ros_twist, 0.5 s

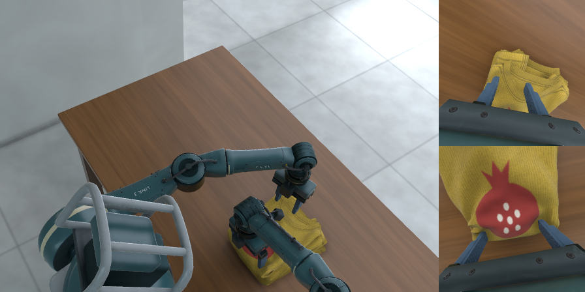R 408 -24 864, 9 -1 -100, -10 -99 0, 104. L 585 -1 886, -8 1 -100, 11 -99 -2, 51. Base. Camera -134 -429 2132, 45 44 -78, 74 -67 4

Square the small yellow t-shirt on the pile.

right_twist: {linear: {x: 0.000, y: 0.000, z: 0.000}, angular: {x: 0.00, y: 0.00, z: 0.00}}
right_gripper: {position: 0.104}
left_twist: {linear: {x: 0.002, y: 0.020, z: -0.033}, angular: {x: 0.01, y: 0.00, z: 0.15}}
left_gripper: {position: 0.041}
cmd_vel: {linear: {x: 0.000, y: 0.000}, angular: {z: 0.000}}
